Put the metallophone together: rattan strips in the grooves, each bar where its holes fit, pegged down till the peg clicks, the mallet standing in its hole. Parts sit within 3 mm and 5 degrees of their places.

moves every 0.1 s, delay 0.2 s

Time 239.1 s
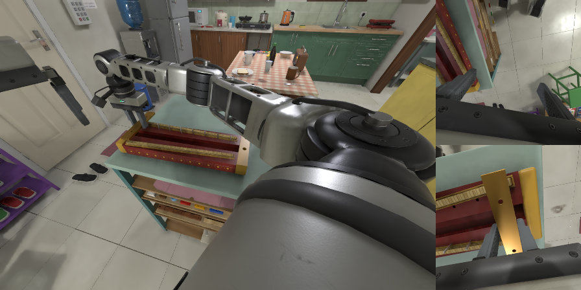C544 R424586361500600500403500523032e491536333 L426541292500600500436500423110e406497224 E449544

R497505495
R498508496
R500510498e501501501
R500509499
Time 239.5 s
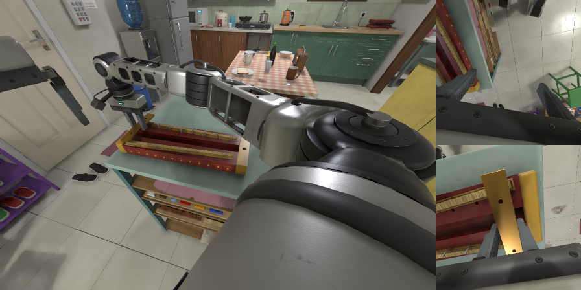C544 R423588360500600500403500523032e490536333 L426541292500600500436500423110e406497224 E449544

R500507501500500501510
R500504500500500500507
R501501500
hold
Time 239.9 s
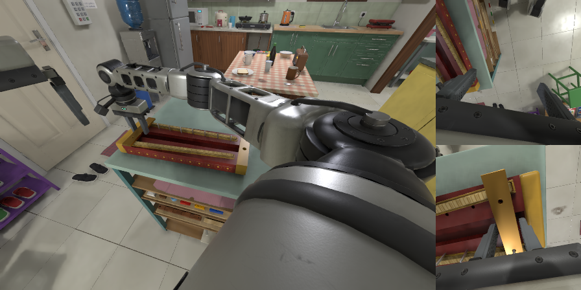C544 R423592360500600500403500523041e491538333 L426541292500600500436500423110e406497224 E449544

hold
hold
R500492500
R502483501
R511478504
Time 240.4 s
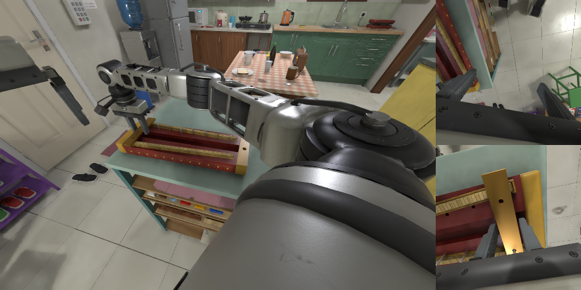C544 R424592360500600500403500523039e491538333 L426541292500600500436500423110e406497224 E449544

R522480509501500500486
R536487514
R546495518501500500500
R551499520501501499500
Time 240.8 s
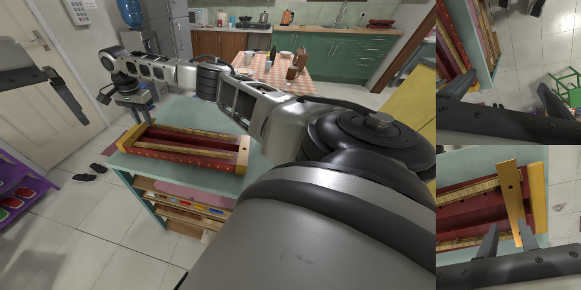C544 R430584362500600502403500523025e496535337 L426541292500600500436500423110e406497224 E449544

R551499520501501499500
R551499520501500499500e546497509
R551500520502500499500
R551499520
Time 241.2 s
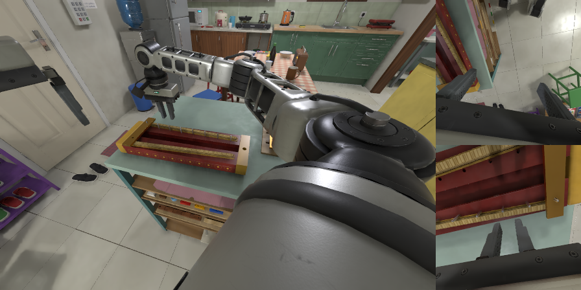C544 R453583371501600504403500524025e517536344 L426541292500600500436500423110e406497224 E449544

R551499520501501500500
R551499520502501499500
R551499519
R551499520501500499500
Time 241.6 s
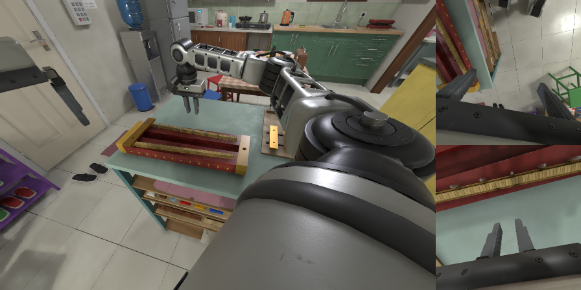C544 R476582380501600506403499524025e537535345 L426541292500600500436500423110e406497224 E449544

R551499520502500500500
R551499520502501499500
R551499520
R551499520501500499500
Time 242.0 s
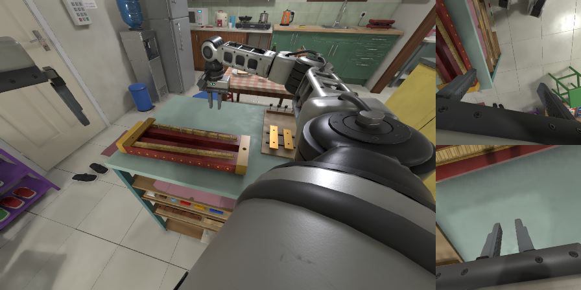C544 R499582389502600509403499524025e554534342 L426541292500600500436500423110e406497224 E449544

R551499520502500500500
R551498520502501500500
R551499520502501499500
R551499520502501499500
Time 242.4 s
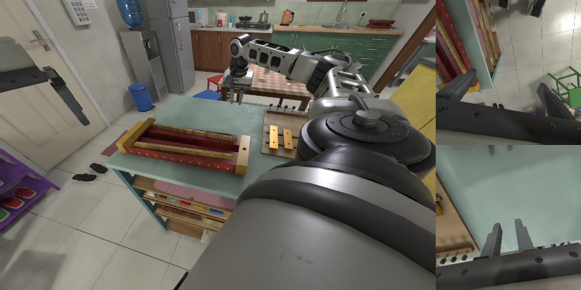C544 R522581398502599511403499525025e566533337 L426541292500600500436500423110e406497224 E449544

R551499520502500499500
R551499520502500499500
R551499520502501499500
R548502519502501499500
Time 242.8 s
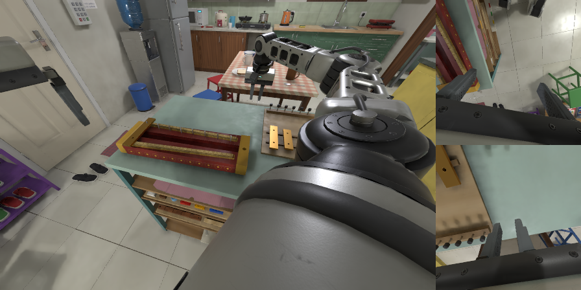C544 R544581406503599514403500526025e572531333 L426541292500600500436500423110e406497224 E449544

R543506517
R529511512502500499500
R514514507
R505509502
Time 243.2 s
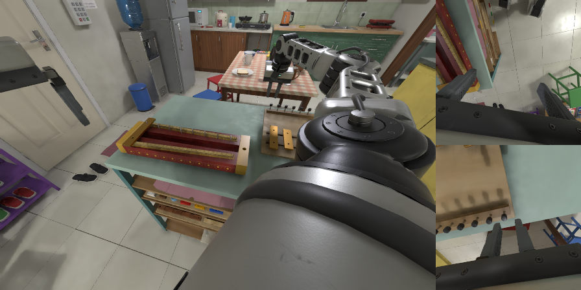C544 R565583414504599516404500527025e572531334 L426541292500600500436500423110e406497224 E449544

R501503500500500500500
hold
hold
hold
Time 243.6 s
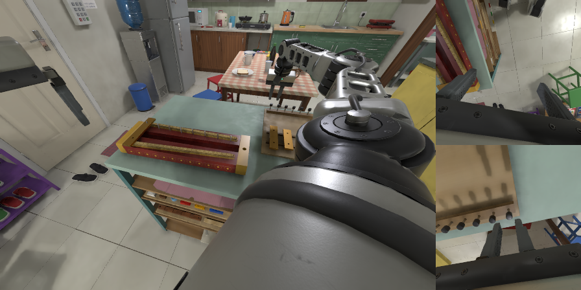C544 R567586415505598517404500527025e571532334 L426541292500600500436500423110e406497224 E449544

hold
R499500500
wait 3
R499509501
R498517501
R499518501
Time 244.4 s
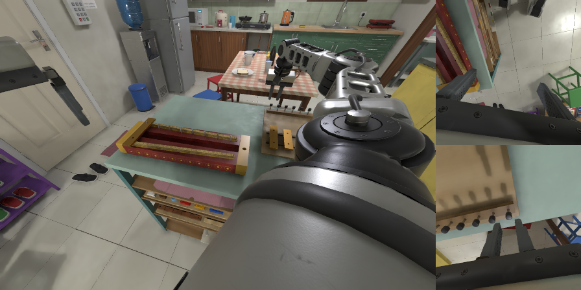C544 R567586415505598517404500527025e571532334 L426541292500600500436500423110e406497224 E449544

R500515500
R500509500
hold
hold
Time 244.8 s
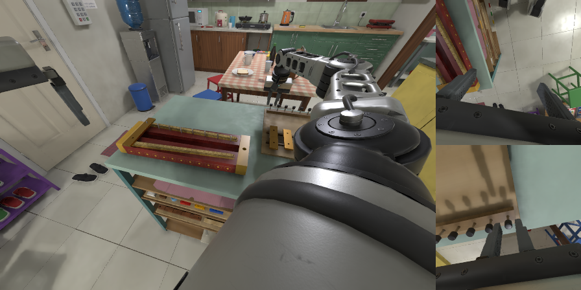C544 R566594415505598517404500527025e571533334 L426541292500600500436500423110e406497224 E449544

R500500500500500500475
hold
hold
hold
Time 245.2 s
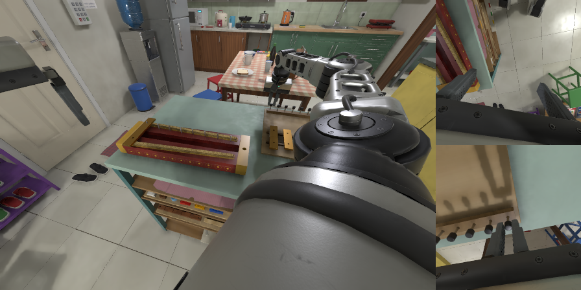C544 R566594415505598517404500527012e570533334 L426541292500600500436500423110e406497224 E449544

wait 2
R500492500
R499482499
R492475496
R482474492500501500500
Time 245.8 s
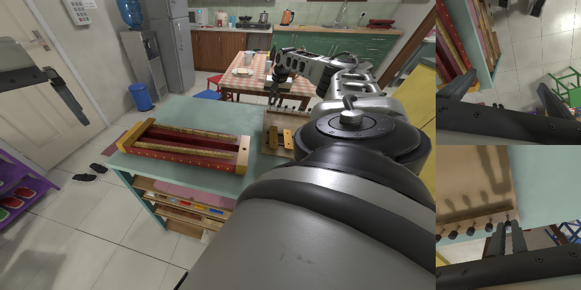C544 R566591415505598517404500527012e570533334 L426541292500600500436500423110e406497224 E449544

R469482486
R458490481500502500500
R453495478
R452496477499502501500
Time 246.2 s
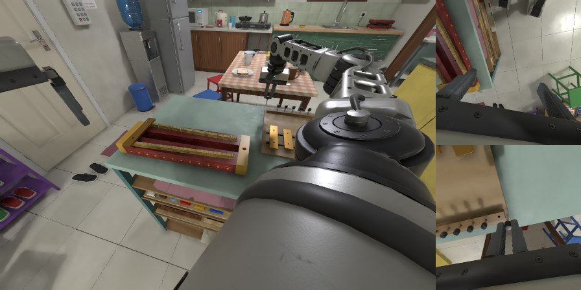C544 R556582411505598517404500528012e574531332 L426541292500600500436500423110e406497224 E449544

R450496477499502501500
R450496478499502500500
R451496478500502500500
R451495478500502501500
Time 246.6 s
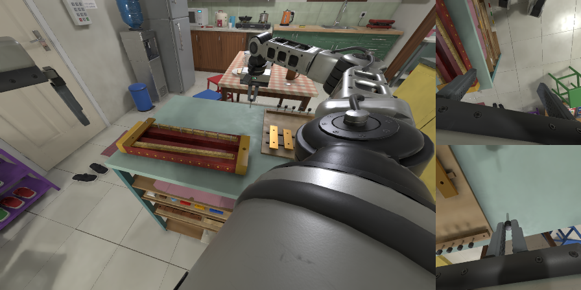C544 R534580401506598517405500531012e574531332 L426541292500600500436500423110e406497224 E449544

R451495478500502500500
R451496478499502500500
R451496477499502500500e475503512
R451495478500502500500
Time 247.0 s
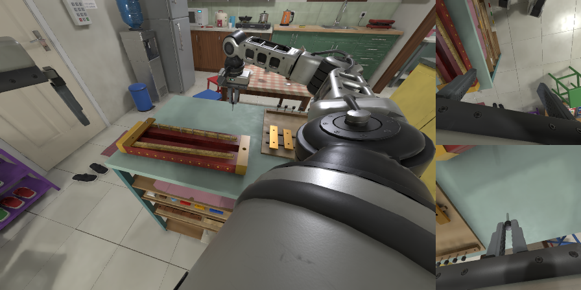C544 R512578391506598517406500534012e566533337 L426541292500600500436500423110e406497224 E449544

R451495478
R451496478500502501500
R452495478
R452495477500502500500
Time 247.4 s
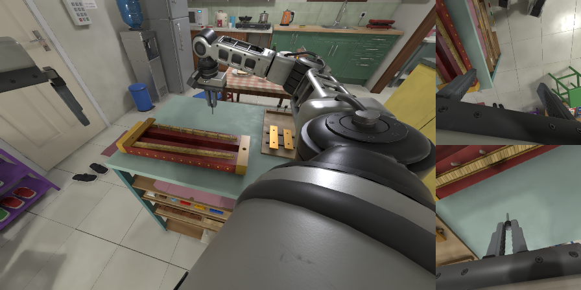C544 R491576381507598516407500537012e553535342 L426541292500600500436500423110e406497224 E449544

R451495477500502500500
R451495478500502500500e456499502
R451496478500502500500e456497499
R451496478e457493496
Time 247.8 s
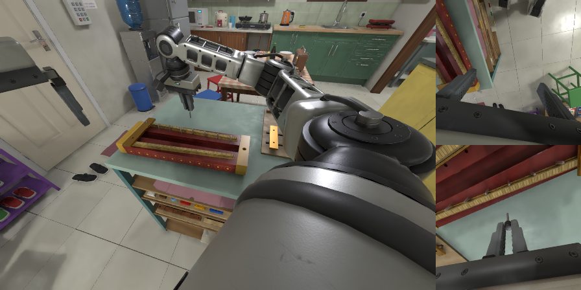C544 R469574371507598516408500540012e535537345 L426541292500600500436500423110e406497224 E449544

R452495478500502501500e456488494
R452495478500502501500e455491490
R451495478500502500500e452494485
R451497478e452493481
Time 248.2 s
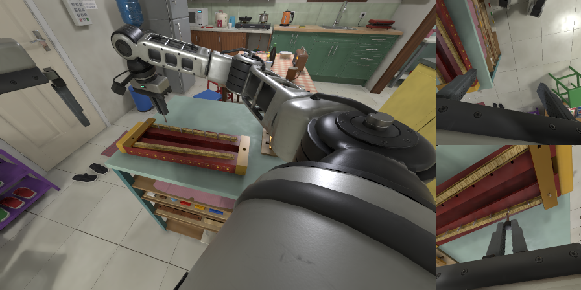C544 R447571361507598516410500543012e515533344 L426541292500600500436500423110e406497224 E449544

R455503479501501501500
R461509482501502501500
R475514488
R488515495
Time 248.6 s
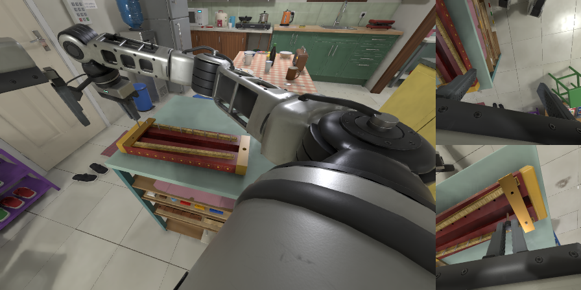C544 R426572352508598516411500545012e494531336 L426541292500600500436500423110e406497224 E449544

R496510499
hold
hold
hold
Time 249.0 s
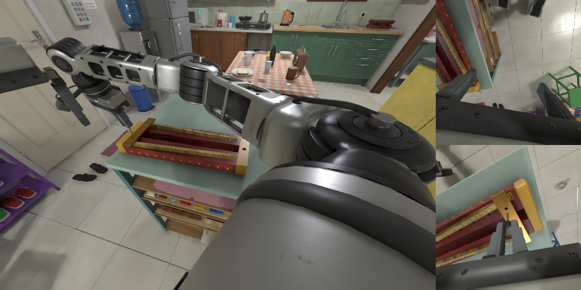C544 R421577350508598516411500546012e487533331 L426541292500600500436500423110e406497224 E449544

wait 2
R499504498
R499508496
R499510497
R500510499
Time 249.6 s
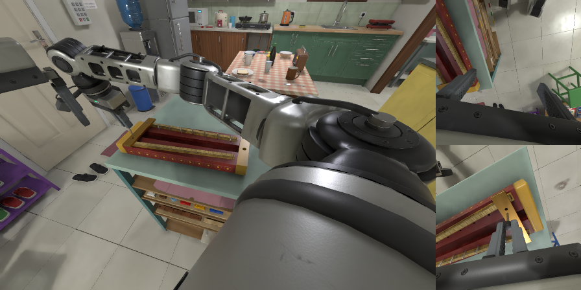C544 R421577349508598516411500546012e488534331 L426541292500600500436500423110e406497224 E449544

R500512500
R500513500
R500514500
R500517500499500500500
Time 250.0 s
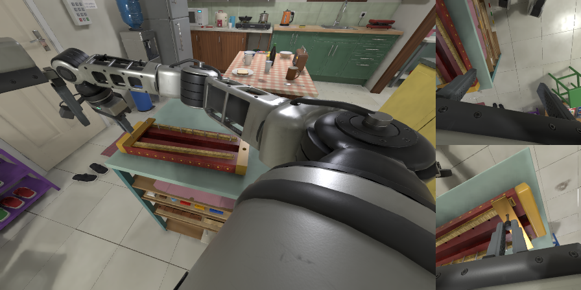C544 R421582348508598516411500545012e488536331 L426541292500600500436500423110e406497224 E449544

R500516500
R500518500
R500514501
hold
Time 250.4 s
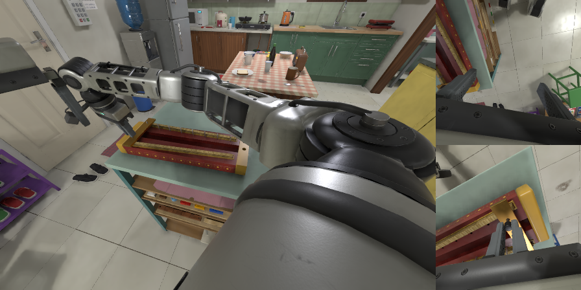C544 R421586349508598516411500546013e487539331 L426541292500600500436500423110e406497224 E449544

hold
hold
R500502500
R500501500500500500511
hold
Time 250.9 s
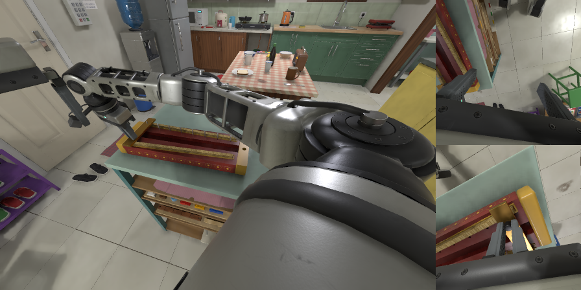C544 R421589349508598515411500546012e488540331 L426541292500600500436500423110e406497224 E449544

R500500501
hold
R499498500
R500491500
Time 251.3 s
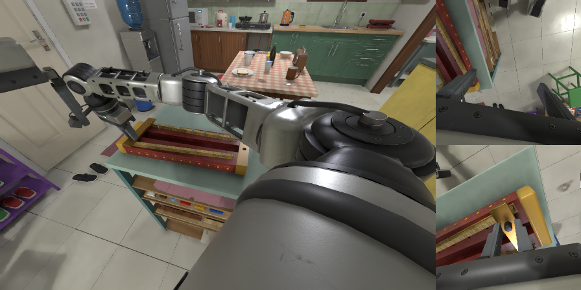C544 R421589349508598515411500546023e488540331 L426541292500600500436500423110e406497224 E449544

R503483500
R513477501500497500500e513487511
R525477503499494500517e526488518
R538486506498490501500e541498523
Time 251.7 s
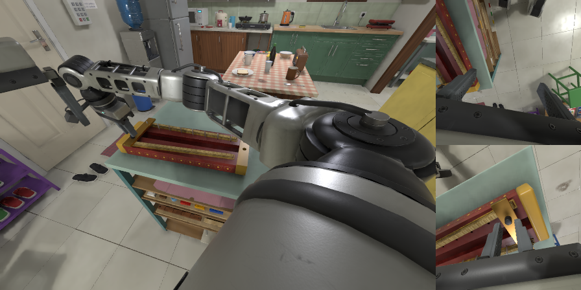C544 R422584348508599515411500545023e488538332 L426541292500600500436500423110e406497224 E449544

R549496508497487501500
R554502508497486500500
R554503507497486500500
R554503507497486500500
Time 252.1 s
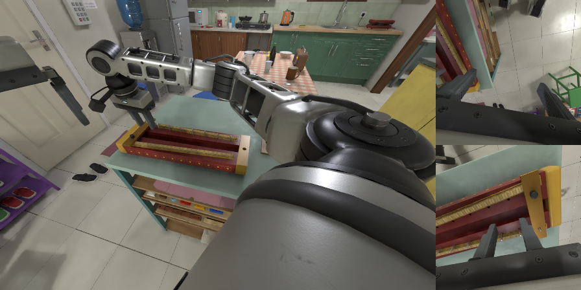C544 R440578351504599514405499530040e506536341 L426541292500600500436500423110e406497224 E449544

R554503508497486500500
R555503508497486499500
R555502507497486499500
R554503507497486499500
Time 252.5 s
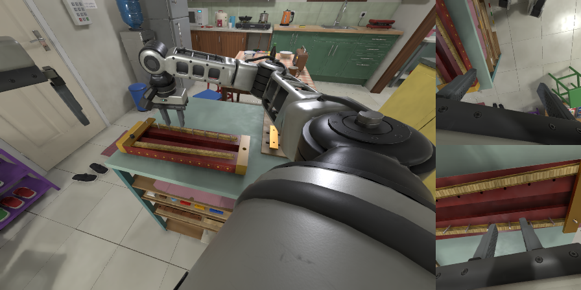C544 R464579354500599511400499509040e531538345 L426541292500600500436500423110e406497224 E449544

R554503507497487499500
R554502508497487499500
R554502508497486499500
R554502507498486499500
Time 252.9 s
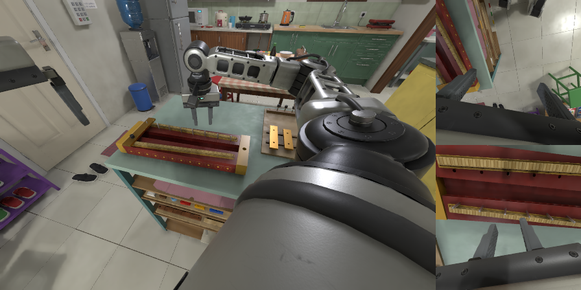C544 R488580357499600507401500488040e556536341 L426541292500600500436500423110e406497224 E449544

R554502507498486499500
R555502507497486499500
R555502508497487499500
R554503508498487499500e529490471
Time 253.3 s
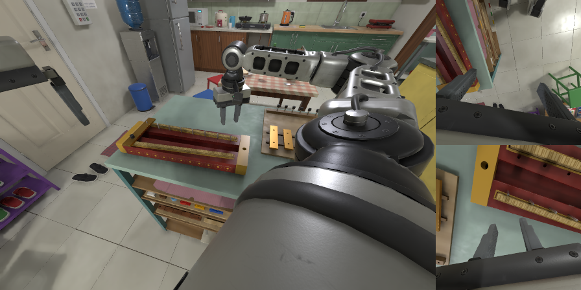C544 R512581361499600503406500466040e576530330 L426541292500600500436500423110e406497224 E449544

R554502507498486498500
R554502507498486498500
R555503508498486498500
R555502508498486498500
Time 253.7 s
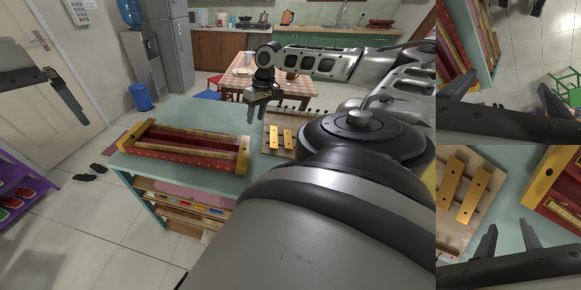C544 R537582364500600499415500448040e589525318 L426541292500600500436500423110e406497224 E449544

R554502507498486498500
R554502508498486498500e508499486
R555502508498486498500
R555502508499486497500
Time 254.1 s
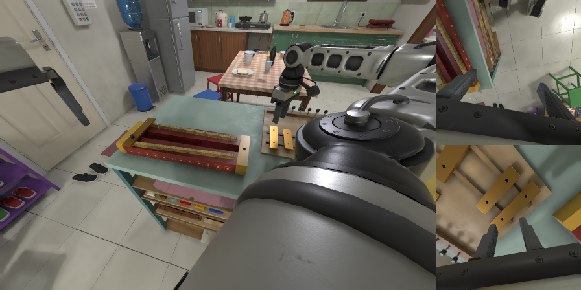C544 R561583367503600496428500431040e595521308 L426541292500600500436500423110e406497224 E449544

R555502508499486497500
R555502508499486497500
R555502508499486497500
R555502508499486497500
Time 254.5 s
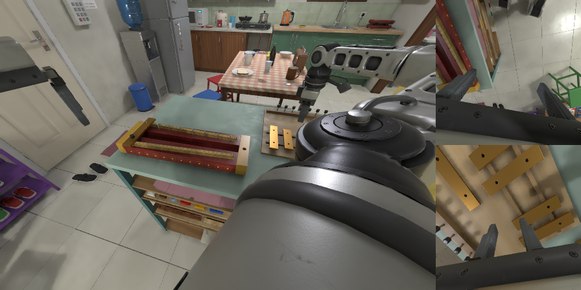C544 R586584371507600495444500417040e598520304 L426541292500600500436500423110e406497224 E449544

R554503508499486498500
R550509508499486498500
R543514507500488497500
R528517505500493498500
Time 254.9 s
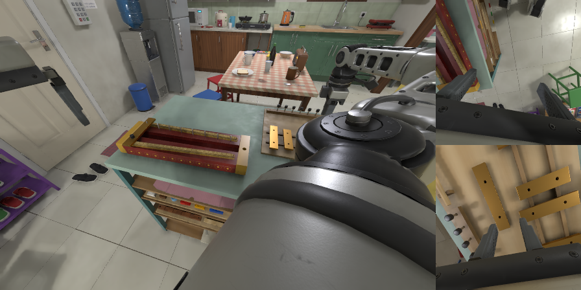C544 R610585374511599495462499407040e597521305 L426541292500600500436500423110e406497224 E449544

R513517503500496499500
R503511502
R500503501
hold
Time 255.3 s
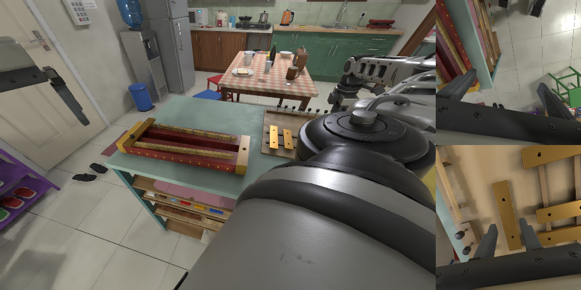C544 R621593375513599496472499404040e595525309 L426541292500600500436500423110e406497224 E449544

hold
R499506501
R499512501500501500500
R499518501
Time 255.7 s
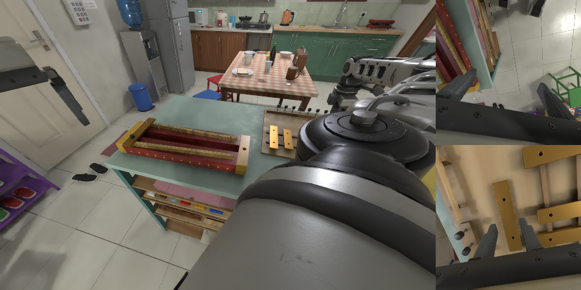C544 R621593375513599496472500404040e595525309 L426541292500600500436500423110e406497224 E449544

R500521500
R500518500
R500512500
hold
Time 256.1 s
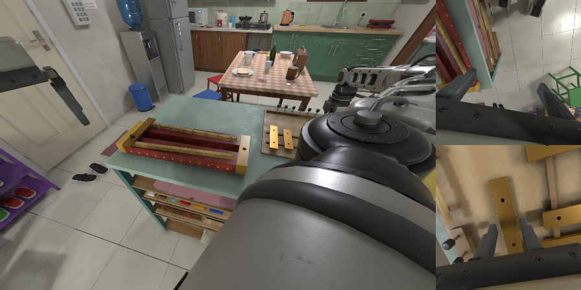C544 R621601375513599496471500404040e594527311 L426541292500600500436500423110e406497224 E449544

R500501500
R500500500501500500476
hold
hold
